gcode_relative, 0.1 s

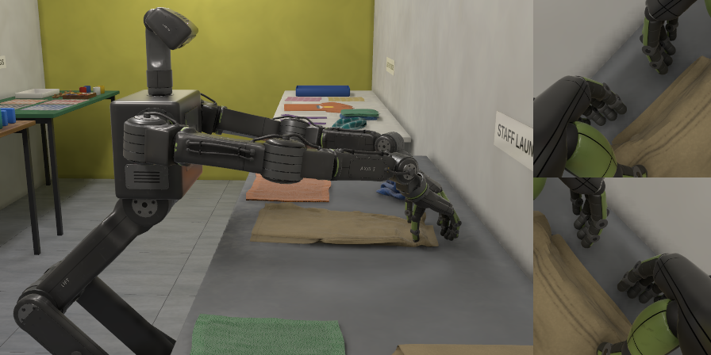R 706 -70 26, 0 15 -99, 93 36 6, 63, tips 15 8 125, 21 86 126, 4 86 126, -13 86 121, -28 88 109. L 710 47 28, 1 -14 -99, -93 37 -6, 63, tips 15 -8 124, 21 -85 125, 4 -86 125, -12 -86 121, -28 -88 109. Base. Camera 435 -1586 539, -9 97 -24, 100 9 -1

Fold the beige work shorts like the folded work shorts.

T1 G91 G1 X-3.4 Y0.4 Z-0.9 A0.0 B0.0 C0.0 S62.5
T2 G91 G1 X-2.8 Y-0.4 Z-0.8 A0.0 B0.0 C0.0 S62.4
